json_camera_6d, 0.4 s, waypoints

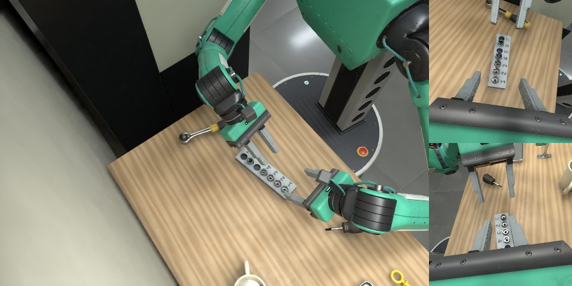R 128 27 873, 60 73 34, -68 68 -27, 32. L 206 100 881, -48 -14 87, 68 -68 27, 70. Camera 1761, -6 -42 -91
{"right": {"position": [0.128, 0.027, 0.873], "rotation": [0.427, 0.073, -0.901, -0.681, 0.682, -0.267], "gripper": 0.032}, "left": {"position": [0.206, 0.100, 0.881], "rotation": [-0.550, -0.721, -0.421, 0.684, -0.678, 0.267], "gripper": 0.070}}

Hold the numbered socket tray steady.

{"done": true}
